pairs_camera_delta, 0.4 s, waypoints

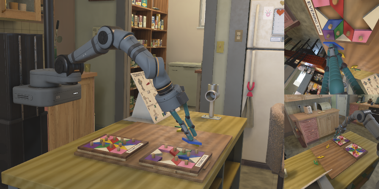R 185 154 1181, 48 84 25, -86 51 -5, 13. Base. Camera 1256, 3 -99 -17

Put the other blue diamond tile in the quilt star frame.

position x=+1 y=+0 z=+1 rotation rx=-0.1 ry=+0.0 rz=+0.0 grip=-13 | base forward=+0 left=-82 turn_left=+0.0
